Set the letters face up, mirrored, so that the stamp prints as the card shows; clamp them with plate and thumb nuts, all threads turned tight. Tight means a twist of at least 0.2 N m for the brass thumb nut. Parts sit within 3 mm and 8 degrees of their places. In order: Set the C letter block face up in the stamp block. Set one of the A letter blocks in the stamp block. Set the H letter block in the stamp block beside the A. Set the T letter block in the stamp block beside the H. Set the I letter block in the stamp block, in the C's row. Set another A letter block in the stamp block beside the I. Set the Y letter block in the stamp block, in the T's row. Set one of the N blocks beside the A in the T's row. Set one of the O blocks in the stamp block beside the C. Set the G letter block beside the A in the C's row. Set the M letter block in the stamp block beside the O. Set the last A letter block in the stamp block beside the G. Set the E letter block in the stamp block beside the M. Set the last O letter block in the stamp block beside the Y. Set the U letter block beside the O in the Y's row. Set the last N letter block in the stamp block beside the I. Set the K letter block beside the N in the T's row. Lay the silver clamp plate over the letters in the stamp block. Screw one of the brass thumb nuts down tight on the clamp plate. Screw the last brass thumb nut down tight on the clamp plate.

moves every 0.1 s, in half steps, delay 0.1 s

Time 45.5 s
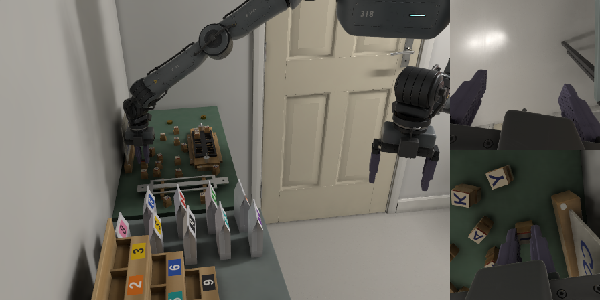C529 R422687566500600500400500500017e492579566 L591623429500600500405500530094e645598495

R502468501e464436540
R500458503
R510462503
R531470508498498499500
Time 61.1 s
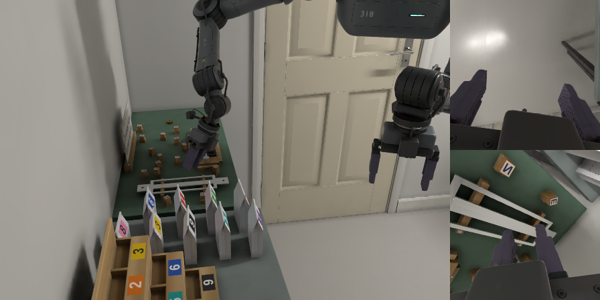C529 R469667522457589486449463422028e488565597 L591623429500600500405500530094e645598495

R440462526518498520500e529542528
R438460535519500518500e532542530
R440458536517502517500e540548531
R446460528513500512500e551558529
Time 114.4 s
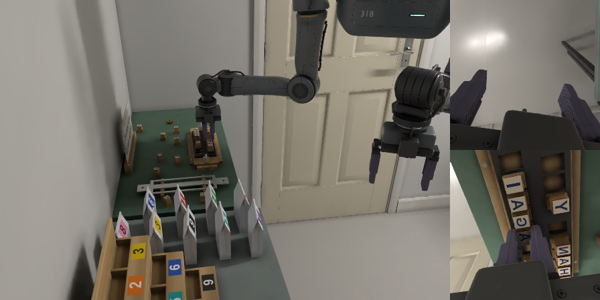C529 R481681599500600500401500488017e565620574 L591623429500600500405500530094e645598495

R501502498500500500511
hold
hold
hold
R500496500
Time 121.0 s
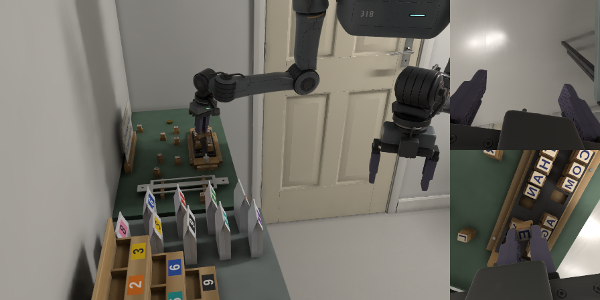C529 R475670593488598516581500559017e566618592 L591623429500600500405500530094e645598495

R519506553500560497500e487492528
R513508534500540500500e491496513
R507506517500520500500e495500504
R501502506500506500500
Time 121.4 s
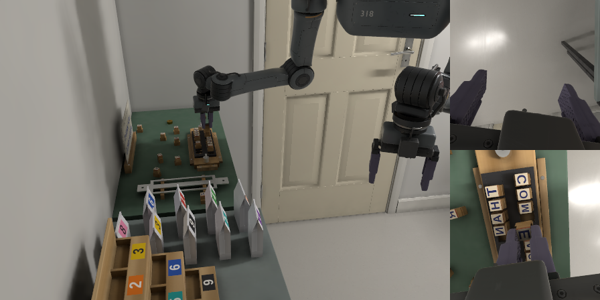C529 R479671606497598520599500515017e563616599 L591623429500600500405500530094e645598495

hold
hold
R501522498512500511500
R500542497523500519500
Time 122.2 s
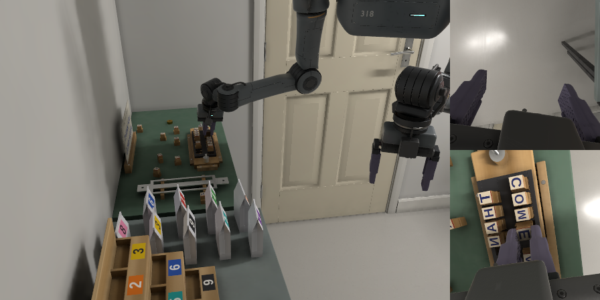C529 R480679606486593533599510514017e569618591 L591623429500600500405500530094e645598495

R505506496495500497500
R500506500490500490500
R496508502483500483500
R494508505478500479500
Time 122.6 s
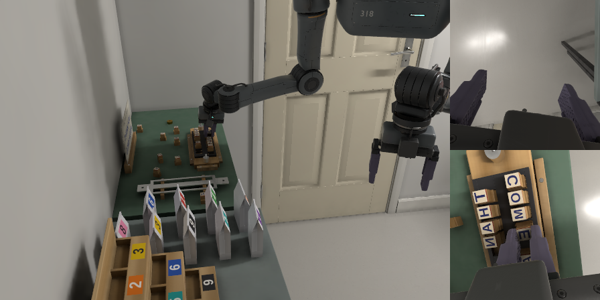C529 R480680606488595530599508513017e569619589 L591623429500600500405500530094e645598495

R494504505485500487500
hold
hold
hold
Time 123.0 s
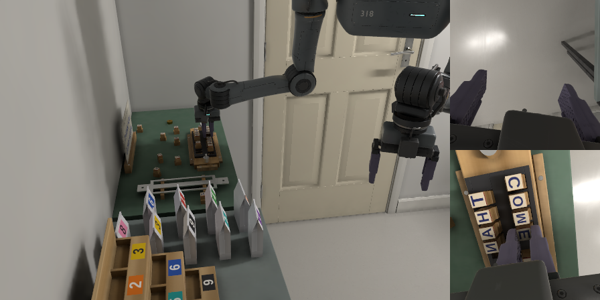C529 R480681606498598520599499513017e564619588 L591623429500600500405500530094e645598495

R499500502499500502511
hold
hold
hold
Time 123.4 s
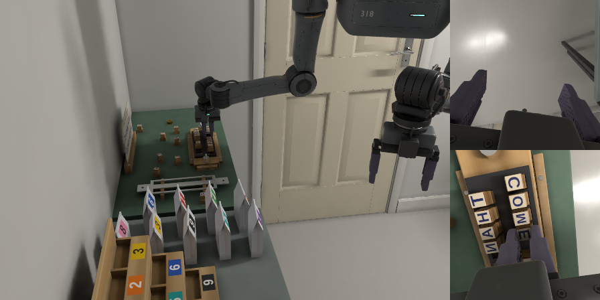C529 R480681606498598519599500513019e564619587 L591623429500600500405500530094e645598495

R500498500
R500488500
R500476500
R499470502
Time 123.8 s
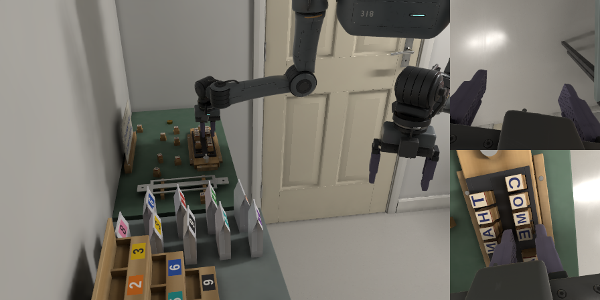C529 R480680606497598519599500513028e564619588 L591623429500600500405500530094e645598495

R500474500
R501486498
hold
R498500499
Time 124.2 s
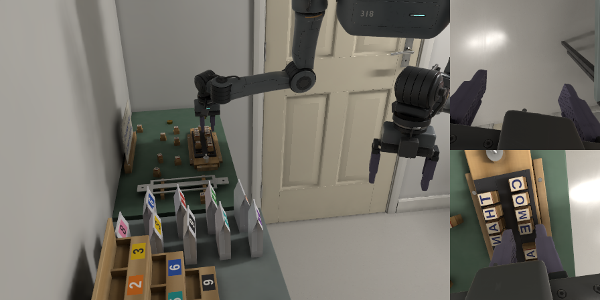C529 R480675607497598520599500513028e565618594 L591623429500600500405500530094e645598495

hold
hold
hold
B497498500
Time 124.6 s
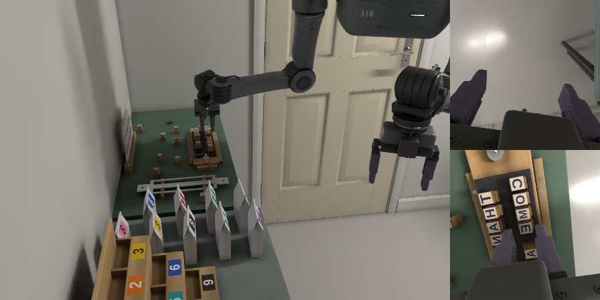C529 R479675606497598520599500513028e564618594 L591623429500600500405500530094e645598495

B487494500
B474488500
B462483500
B454479500
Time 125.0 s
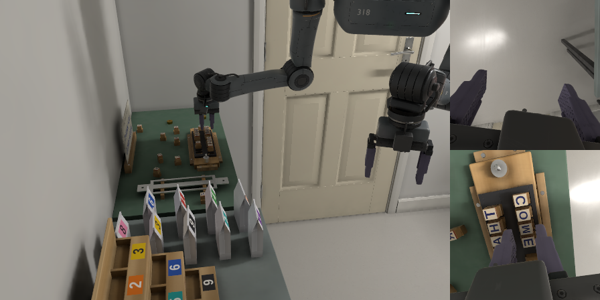C529 R479675612497598520599500513028e563618600 L590623434500600500405500530094e644598501

B448476500
B446475500
B449476500
B455479500
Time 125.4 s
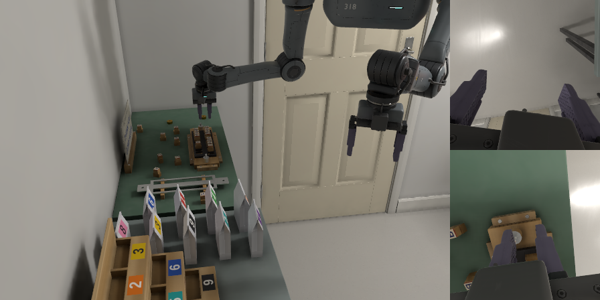C529 R475675637497598520599500513028e560618624 L587623459500600500405500530094e641598525

B464484500
B476489500
B489495500
hold
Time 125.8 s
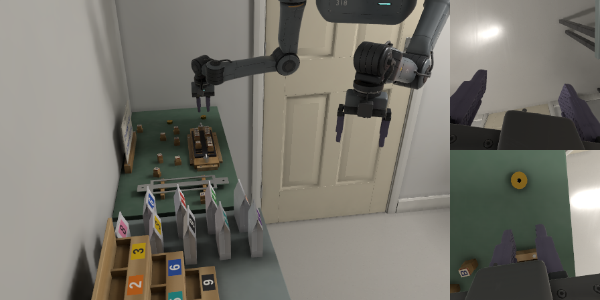C529 R473675655497598520599500513028e558618642 L585623477500600500405500530094e639598543

hold
hold
hold
hold
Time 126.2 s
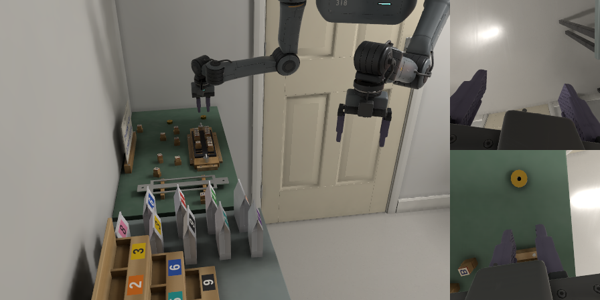C529 R473675655497598520599500513028e558618642 L585623477500600500405500530094e639598543

hold
R478504497502486501500
R453506494504470501500
R424504485506452502500
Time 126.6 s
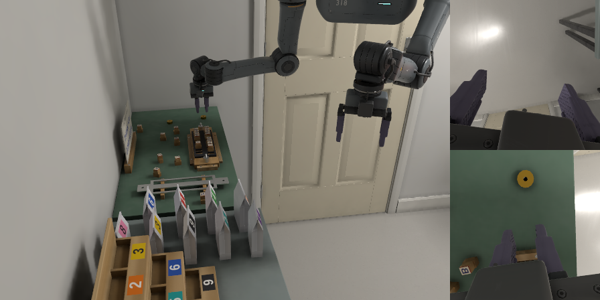C529 R470676654496598520598500520028e557618641 L585623477500600500405500530094e639598543

R402504482506438502505
R390504478507430505500
R386502478507428507500
R387504479505428506500
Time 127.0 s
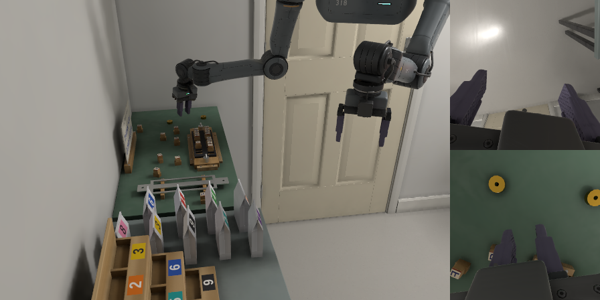C529 R448677650484597520578500563028e546618633 L585623477500600500405500530094e639598543

R386504478505426506500
R384504476504426508500
R387504476503428510500
R395506475500432510500
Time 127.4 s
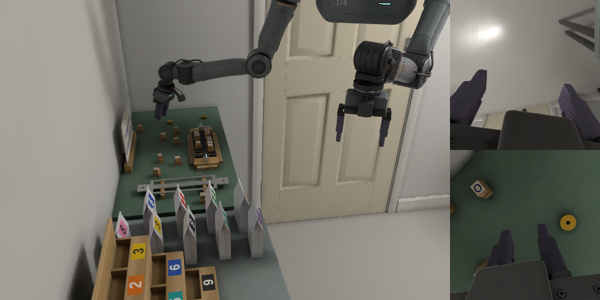C529 R423678645471595511534500594033e530615627 L585623477500600500405500530094e639598543

R407510478500438510500
R433514484500454507500
R457514489499472504500
R480510493499486502500
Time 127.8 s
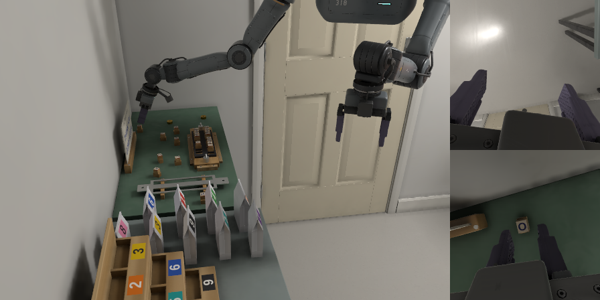C529 R406681641464593498494500600033e514607628 L585623477500600500405500530094e639598543

hold
hold
hold
hold
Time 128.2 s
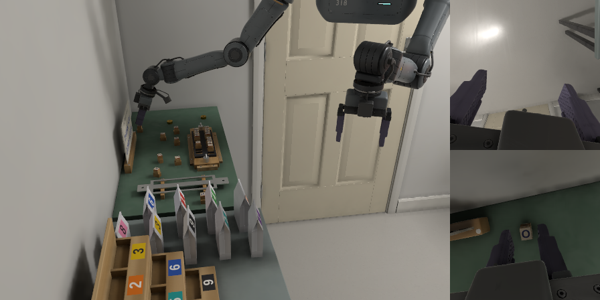C529 R404681640463593496490500600033e510605629 L585623477500600500405500530094e639598543

R500512503
R502524501
R502526501
R500520500
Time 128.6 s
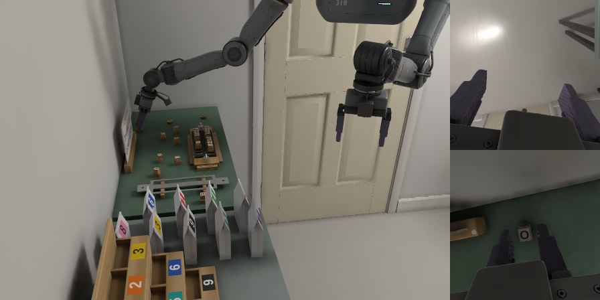C529 R404685641463593496490500600033e509604630 L585623477500600500405500530094e639598543

R500510500
hold
hold
R500500500500500500476
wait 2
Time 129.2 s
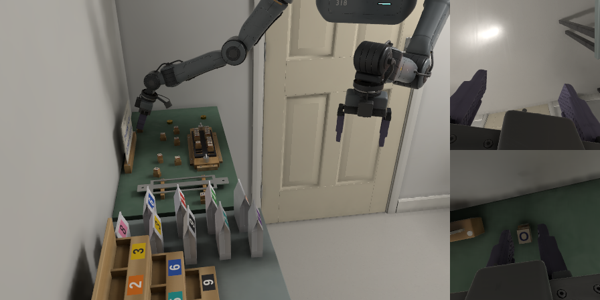C529 R404687641463593496490500600033e508603630 L585623477500600500405500530094e639598543

hold
hold
hold
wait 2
R500490500
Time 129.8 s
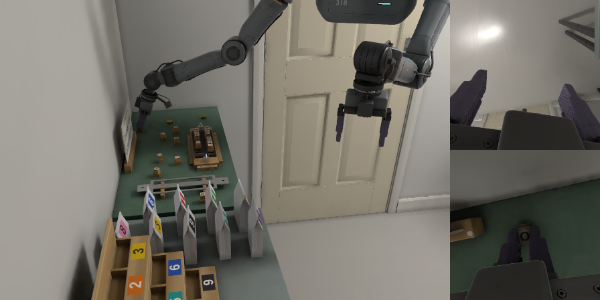C529 R404687641463593496490500600015e508603630 L585623477500600500405500530094e639598543

R500472500
R503462500
R506462495
R521470478
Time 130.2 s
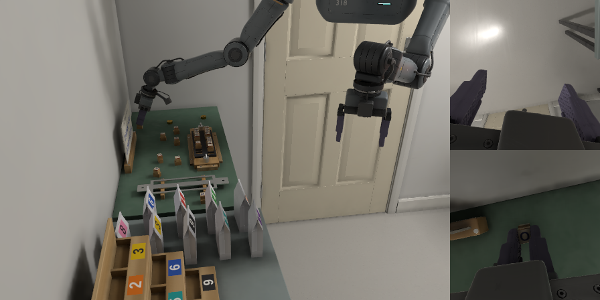C529 R404683641463593496490500600015e511605629 L585623477500600500405500530094e639598543

R540476457500498500500
R560484440
R572490431
R575494426500498500500
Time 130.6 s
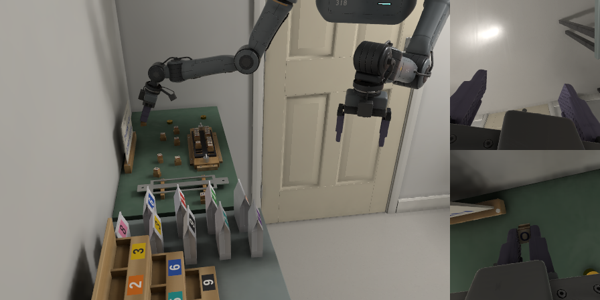C529 R413676632463593496490500599015e522612625 L585623477500600500405500530094e639598543

R573496425
R575498423
R575500423500498500500
R574502427
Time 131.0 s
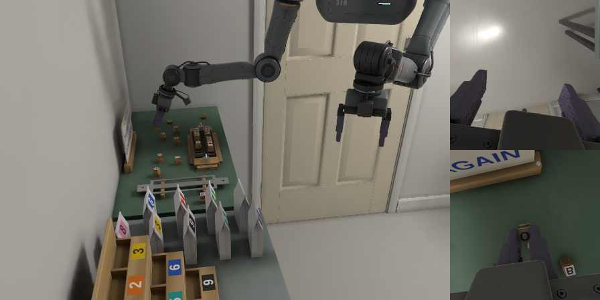C529 R429674616463593496489500599015e540618620 L585623477500600500405500530094e639598543

R572506431
R561510438
R545514454500498500500
R527524473
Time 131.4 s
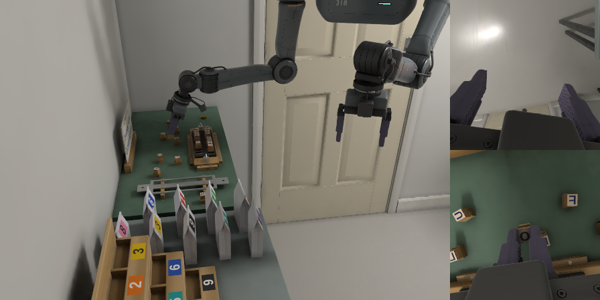C529 R445676601463593496488500599015e553620622 L585623477500600500405500530094e639598543

R511542488
R502548497
R498540499
R499524502500500500518
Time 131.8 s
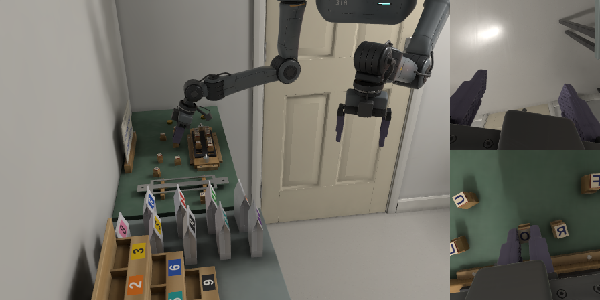C529 R448683597463593495487500599015e555620622 L585623477500600500405500530094e639598543

R499510502
hold
R500500500
hold
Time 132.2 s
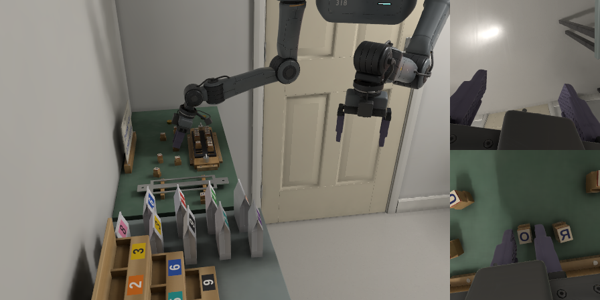C529 R448687597463593495487500599033e555620622 L585623477500600500405500530094e639598543

hold
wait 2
R500484500
R500468500500502500500
R500472500501516496500
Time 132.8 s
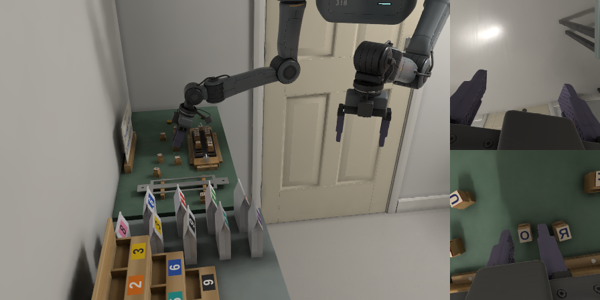C529 R448684597463593496487500599033e555620622 L585623477500600500405500530094e639598543

R500486503500534490511
R499492502498558486500
R499496502496578482500
R502498501495586479500
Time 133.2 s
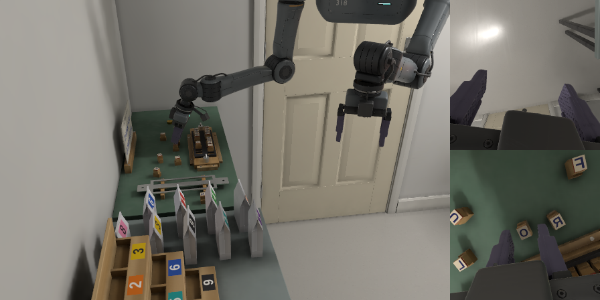C529 R448681597471596505521501598034e550620623 L585623477500600500405500530094e639598543

R501500498491590479500
R502500497486592482500
R502500494483588486500
R502502494484582488500
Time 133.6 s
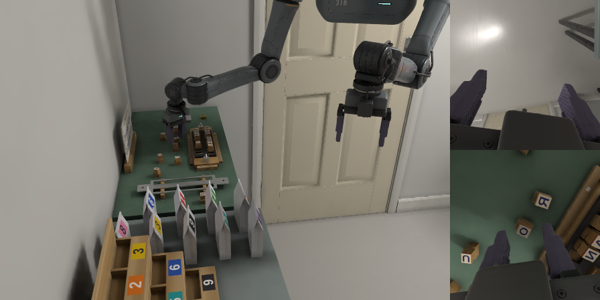C529 R449681597491599509578501562044e536617617 L585623477500600500405500530094e639598543

R499502494484572491500
R498504496489554495500
R500506497492536497500
R500504497496518499500
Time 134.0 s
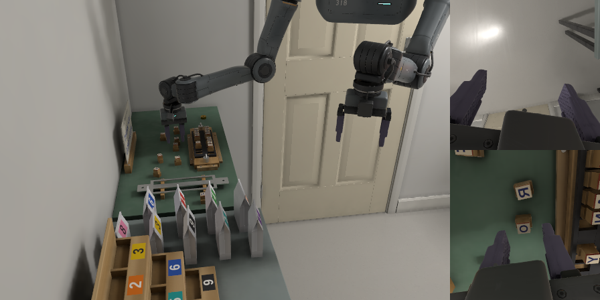C529 R448682596500600501598500518044e530614608 L585623477500600500405500530094e639598543

hold
hold
R500500503
hold
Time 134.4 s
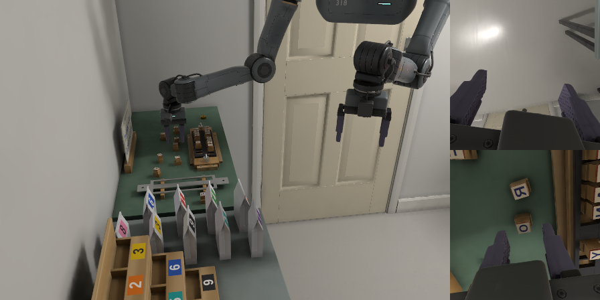C529 R448682596500600500599500513044e530613606 L585623477500600500405500530094e639598543

R497510500
R496522499
R498524499
R501518498
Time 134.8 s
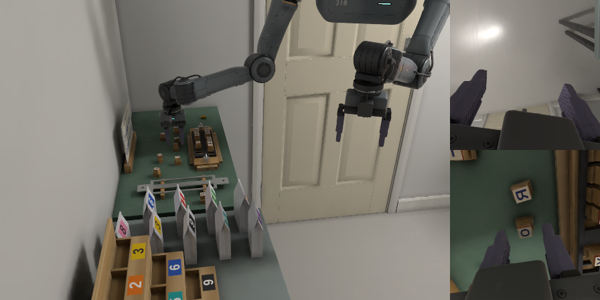C529 R448685596500600500599500513044e529613605 L585623477500600500405500530094e639598543

R501510498
hold
hold
R499500502500500500465
hold
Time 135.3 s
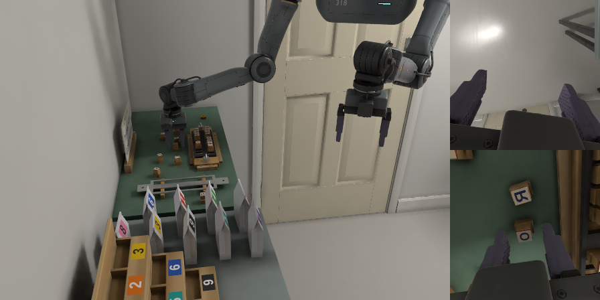C529 R448687596500600500599500513044e530612603 L585623477500600500405500530094e639598543

hold
hold
hold
hold
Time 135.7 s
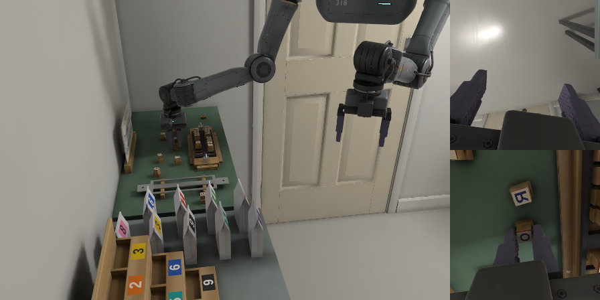C529 R448687596500600500599500513018e530612603 L585623477500600500405500530094e639598543

hold
hold
R500496500
R500482500
R500468500
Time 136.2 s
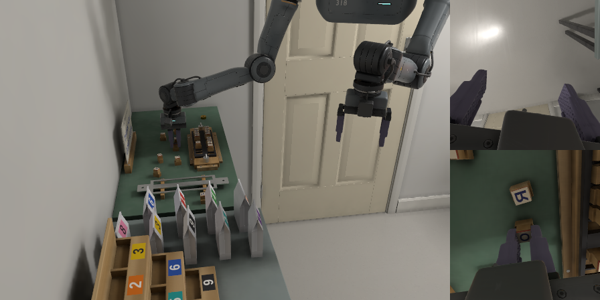C529 R448686596500600500599500513017e530612603 L585623477500600500405500530094e639598543

R502462501
R507460497
R525460486
R545462475
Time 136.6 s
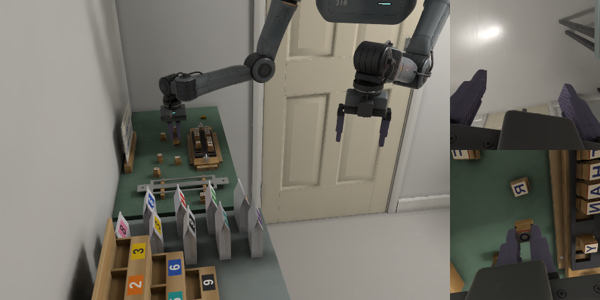C529 R449679596500600500599500513017e530614609 L585623477500600500405500530094e639598543

R563468466
R571472462e527512566
R571482462e528510554
R563492466e529508535
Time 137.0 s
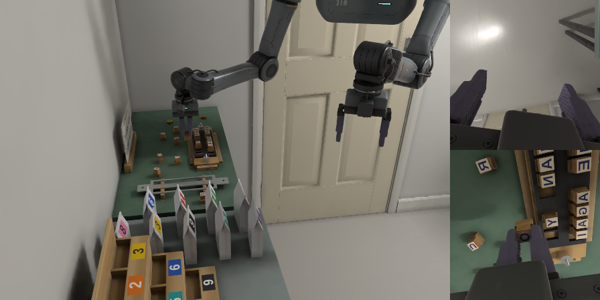C529 R463671588499600500599501513017e534617622 L585623477500600500405500530094e639598543

R545504475e528506513
R525510486e523504499
R510508493e513504495
Re504502498
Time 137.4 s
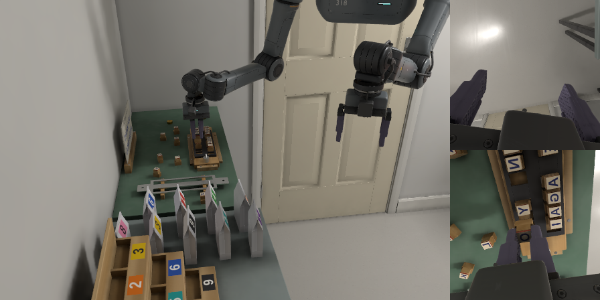C529 R471672583500600500599500513017e540618626 L585623477500600500405500530094e639598543

R500500500
hold
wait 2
R501522498512500511500
R502540497523500519500
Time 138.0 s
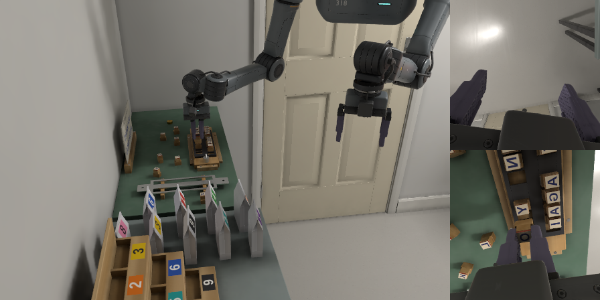C529 R472672583500600500599500513017e541618626 L585623477500600500405500530094e639598543

R504538498520502517500
R500524500512500514500
R503514495505500506500
R509508491
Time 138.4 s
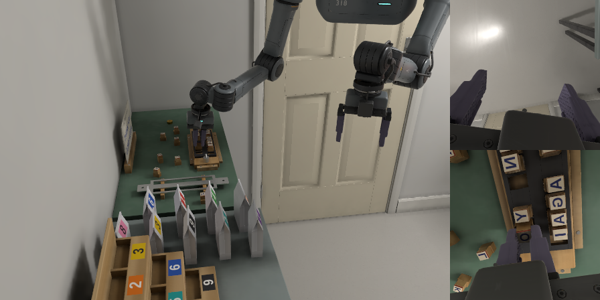C529 R472679582488598513599510513017e541618626 L585623477500600500405500530094e639598543

R505504493495500497500
R503506500490500490500
R498508503483500483500
R494508505478500479500
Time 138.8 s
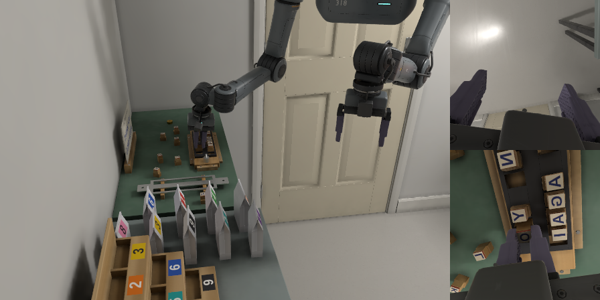C529 R473680582490599511599509513017e543619623 L585623477500600500405500530094e639598543

R495506507485500487500
R498502503495500497500
hold
hold
